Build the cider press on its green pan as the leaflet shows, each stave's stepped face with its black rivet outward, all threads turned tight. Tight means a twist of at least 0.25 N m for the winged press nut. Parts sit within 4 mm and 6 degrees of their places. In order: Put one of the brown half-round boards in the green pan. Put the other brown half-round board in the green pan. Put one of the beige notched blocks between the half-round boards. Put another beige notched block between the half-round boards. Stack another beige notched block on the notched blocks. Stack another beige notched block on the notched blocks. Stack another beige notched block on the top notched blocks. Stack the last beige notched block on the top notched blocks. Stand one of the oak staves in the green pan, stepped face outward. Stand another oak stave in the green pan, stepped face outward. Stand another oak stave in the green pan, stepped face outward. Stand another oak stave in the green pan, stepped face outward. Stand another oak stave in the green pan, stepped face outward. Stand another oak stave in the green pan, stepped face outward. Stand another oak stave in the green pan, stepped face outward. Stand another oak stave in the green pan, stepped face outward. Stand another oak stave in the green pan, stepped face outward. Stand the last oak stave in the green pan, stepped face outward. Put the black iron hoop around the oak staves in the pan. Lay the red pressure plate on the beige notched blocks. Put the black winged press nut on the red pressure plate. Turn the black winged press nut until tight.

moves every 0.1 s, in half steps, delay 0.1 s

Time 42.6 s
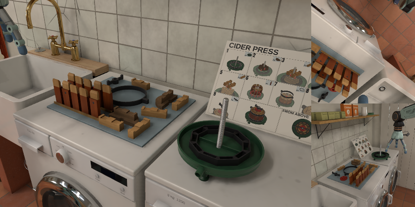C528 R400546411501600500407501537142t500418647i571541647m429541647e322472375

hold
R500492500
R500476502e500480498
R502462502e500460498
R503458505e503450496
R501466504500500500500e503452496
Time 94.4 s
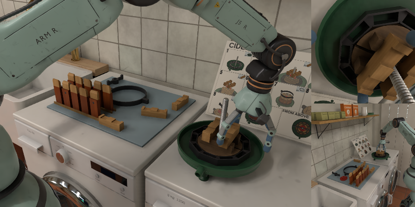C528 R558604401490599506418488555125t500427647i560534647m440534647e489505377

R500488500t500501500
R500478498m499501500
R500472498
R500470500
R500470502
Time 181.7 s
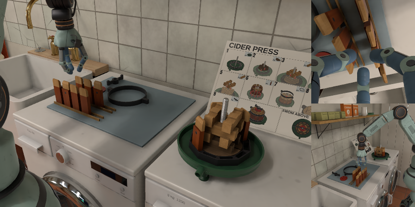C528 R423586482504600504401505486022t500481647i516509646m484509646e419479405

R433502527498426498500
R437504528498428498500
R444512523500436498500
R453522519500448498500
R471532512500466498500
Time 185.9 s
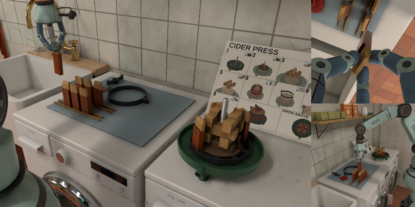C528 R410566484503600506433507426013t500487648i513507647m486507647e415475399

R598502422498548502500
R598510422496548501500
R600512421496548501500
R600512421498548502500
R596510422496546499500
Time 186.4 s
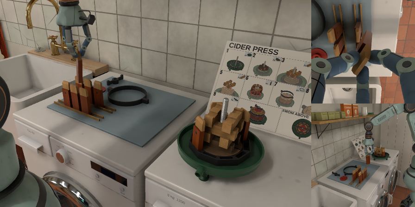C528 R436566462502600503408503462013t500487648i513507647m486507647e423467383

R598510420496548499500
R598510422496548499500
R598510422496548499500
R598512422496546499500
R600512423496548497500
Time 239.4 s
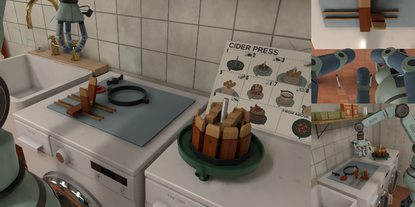C528 R425567477495600493545496411026t500478646i518511646m483510646e422476401

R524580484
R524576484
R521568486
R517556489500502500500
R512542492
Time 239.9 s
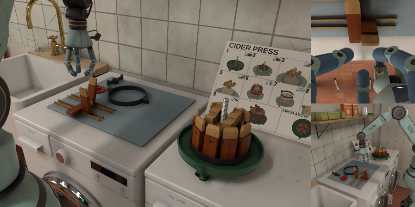C528 R432588474494600492545496411030t500477647i520512646m480511646e425480406

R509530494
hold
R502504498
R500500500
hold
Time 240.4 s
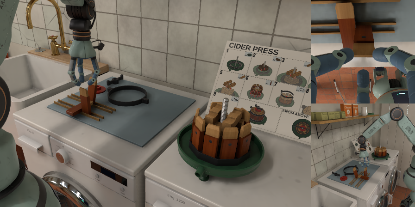C528 R434595472494600492544496410030t500477647i520512646m480511646e427482408

R500504500
R500522500498500500500
R500536498
R500538500
R500530500
R500516498
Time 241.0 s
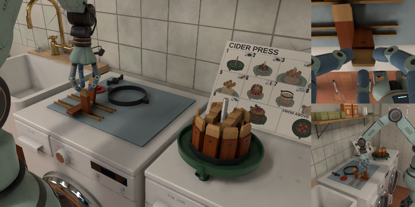C528 R434601472494599491544495410030t500477647i520512646m480511646e427485411

hold
hold
Rt500504500i496498500m503498500
Rt500507501i495497501m505497501
Rt500507501
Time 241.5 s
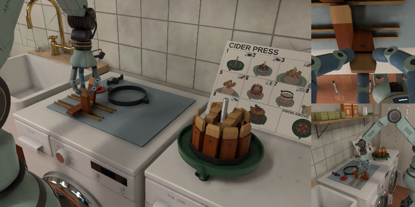C528 R434603472494599492544495410027t500479647i519511647m481511646e427485412

Rt500506500i495497500m506497500
Ri495497499m507496498
Rm508495497
Rt500502499m508495497
Rt500503499i496498499m508495497
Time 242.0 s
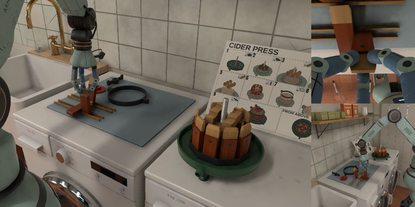C528 R434603472494599492544495410014t500485647i514507647m488507647e427485412

Ri494498499
Rt500505498i492499498
Ri491500497
Rt500506497i491501497
R500498502
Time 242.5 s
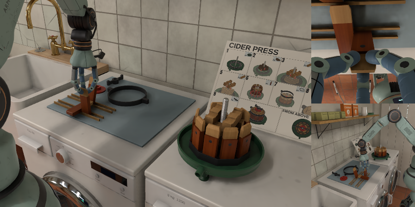C528 R434603472494599492544495410011t500487647i512506647m488507647e427485412

R500484502
R502470498500498500500
R520462492500492500500
R542464484500484500500
R569472473502474500500
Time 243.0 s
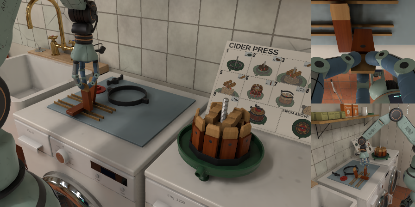C528 R437596471495600492548495412010t500488646i510506647m487507648e427483409

R592480462502466500500
R605484456502460498500
R609484455500456498500
R614484454500454498500
R614484454500456498500
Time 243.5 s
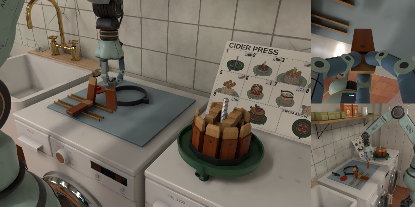C528 R460592461498600492572496431010t500488646i510506647m487507648e436479401

R613484456500456498500
R613482456498456498500
R612484454498456498500
R612484454498456498500
R614484454498456498500
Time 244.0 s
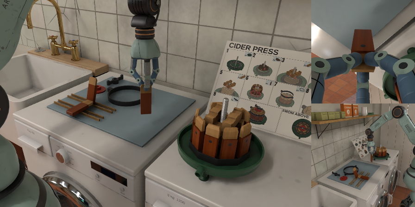C528 R494587447503600492595495470008t500490645i508505646m486507648e446479395

R611484456498456498500
R607486457496456497500
R601488457496460497500
R585498456498472500500
R566506456498482500500
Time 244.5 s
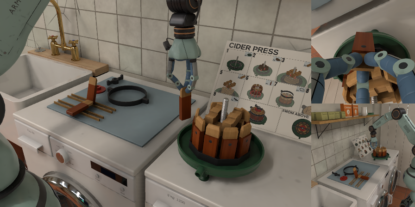C528 R521583436507599492600494506008t500490645i508505646m486507648e458483391

R546512463498490498500
R531514470500496498500
R514510482
hold
hold
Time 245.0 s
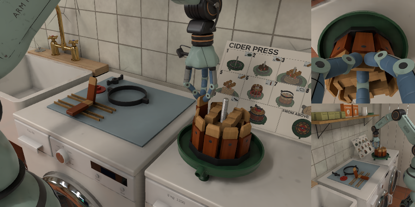C528 R533585426508599492599494515008t500490645i508505646m486507648e464485388

hold
hold
hold
R502498498502498502500
R505498497501494506500
R505500495502492509500
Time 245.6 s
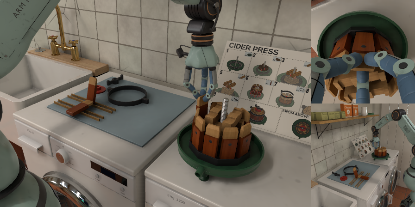C528 R533585426507599492599494516008t500490645i508505646m486507648e464485388

R505500495502492509500
R503502496
R500508498
R500510500
R500512500
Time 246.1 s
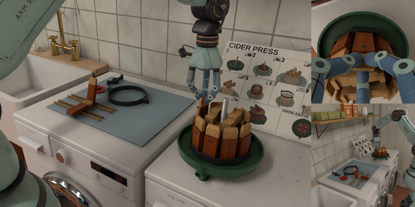C528 R534586425502600494598499521008t500490645i508505646m486507648e467487388

R500512500
R500512500
R500510500
R500510500
R500510500
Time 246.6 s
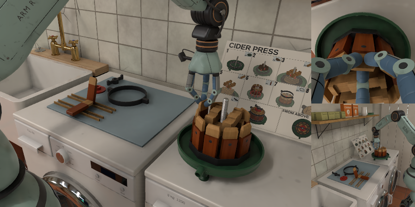C528 R534589425502600494598499521008t500490645i508505646m486507648e468488388

R500510500
R500510500
R500510500
hold
hold
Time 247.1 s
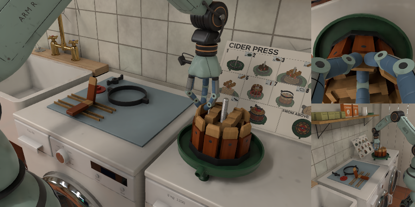C528 R534592425502600494598499521008t500490645i508505646m486507648e468489389

Rt500497502i503501501m507496497
Rt500499500i501500500m502499499
Ri501501500m499501500
Rt500497500i502502500m497502500
Rt500495500i504503500m496503500
hold
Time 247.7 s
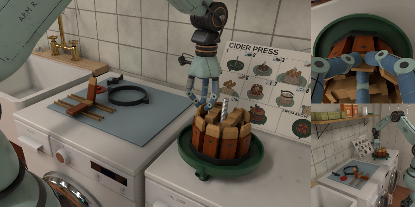C528 R534592425502600494598499521010t500489645i510505646m485508648e468489389

Rt500498500i502502500
Rm498501500
R500500500
Rm498501500
hold
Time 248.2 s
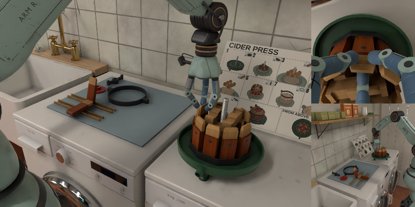C528 R534592425502600494598499521018t500485645i513508646m482510648e468489389

R500500500m498501500
R500496502
R500480500m498501500
R498464502500502500500m499500500
R483460513498508500500t500499500i502501500m501499499
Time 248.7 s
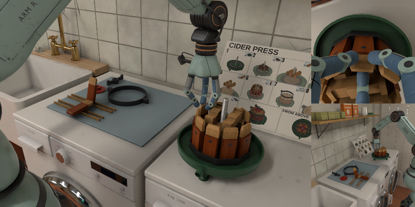C528 R534590425502600494598499521020t500485645i513508646m481511648e468488389

R463466529498514502500t500498501m503499499
R439482551495522503500t500497501i502501500m503499499
R417496567493532503500
R407504573491536502500i501500501m502499500
R405506576491536502500
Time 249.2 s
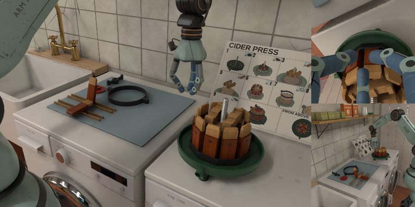C528 R521584436500600490600500503021t500482646i515509646m483510647e461485392

R404506578491538502500
R402506580491540502500
R403506576491538502500
R405506576491536502500
R402506578490538500500
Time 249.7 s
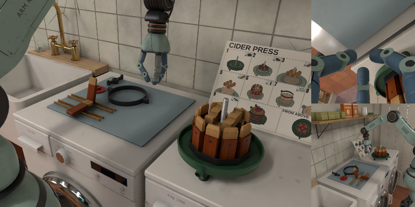C528 R494585457494598483595501468021t500482646i516509647m484509647e452488404

R405506576490538500500
R404506578490538500500
R402506580488538498500
R402506578488538498500
R405506576488536498500
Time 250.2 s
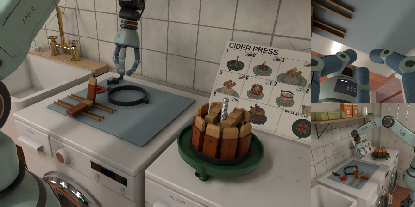C528 R467586479487596476577495437021t500482646i516509647m484509647e444498419

R407506575488536498500
R412508572488534498500
R424516562488528498500
R441526547490522498500
R466536528496514499500
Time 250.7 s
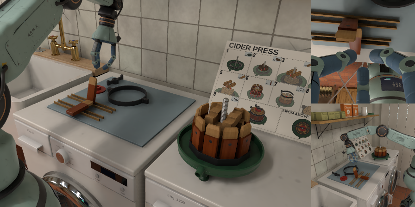C528 R443589498481593470554484417021t500482646i516509647m484509647e435518434

R485540513498506500500
R497524504500502500500
hold
hold
hold
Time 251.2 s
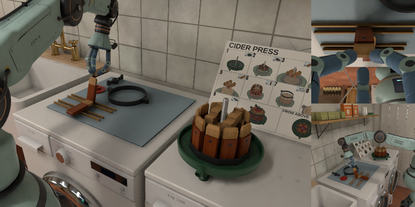C528 R438596502480593469548481414021t500482646i516509647m484509647e433527438

R499520494t500495501i504502500m496502500
R496538489
R495542487t500496500
R494534491
R497518495
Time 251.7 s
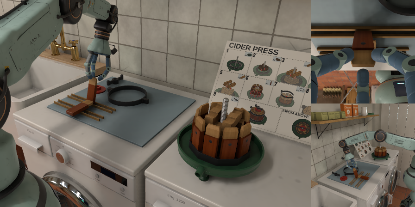C528 R437602501480593469548482414029t500477647i519511647m481511647e433525437

hold
hold
Rt500507501i495497500m505497500
Rm506497500
Rt500508500i495497500m506497500
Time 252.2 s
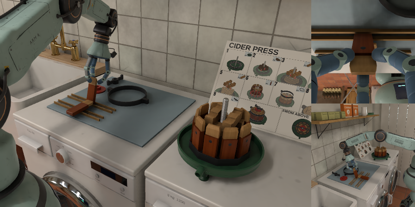C528 R437604500480593469548482414025t500480647i518510647m482510647e433525437

Ri495497499m507496498
Rm507496498
Rt500502500m508495498
Rt500503499i497499500m508495497
Rt500504499i496499500
Rt500505498i495498499
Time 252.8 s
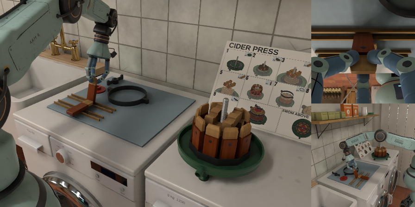C528 R437604500480593469548482414013t500485647i513507647m488507647e433525437

Rt500506497i494498498
Rt500506497i494499497
Rt500506497i494500497
hold
R502496500
R504488503
R503480505
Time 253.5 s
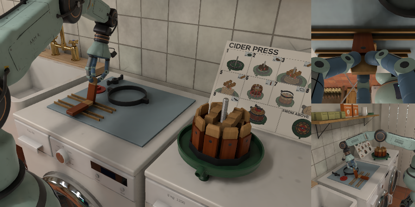C528 R437604500480593469548482414010t500488646i510505646m488508647e433525437

R503474507
R503462505
R509452498
R536458483
R568474465502500498500
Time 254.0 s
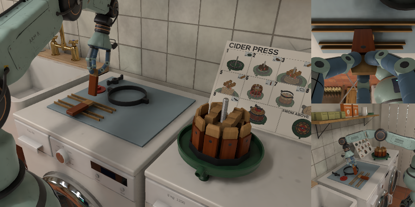C528 R439594500480593469548482414010t500488646i510505646m487508648e433523437

R594484452505500497500
R603488444507500495500
R610490441507500495500
R613490439507500495500
R610492443505500495500
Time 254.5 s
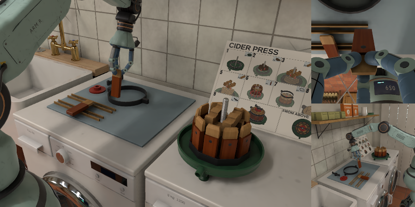C528 R466590486483595474547485413009t500488646i510505646m487508648e444509426

R610490443505500495500
R610490443507500495500
R610490443507500493500
R610492443506500493500
R610490443505500495500
